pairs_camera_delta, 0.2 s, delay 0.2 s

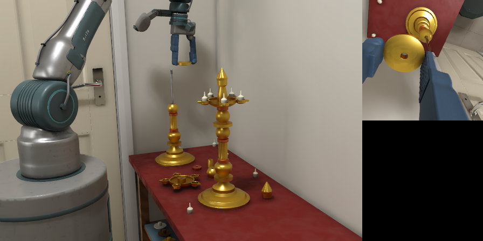R -17 -217 1572, -6 97 23, -94 2 -34, 55. Base. Camera 520, -3 -97 -22

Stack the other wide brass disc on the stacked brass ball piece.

position x=-48 y=+12 z=-7 rotation rx=-2.3 ry=+4.5 rz=+1.7 grip=-9 | base forward=+0 left=+0 turn_left=+0.0
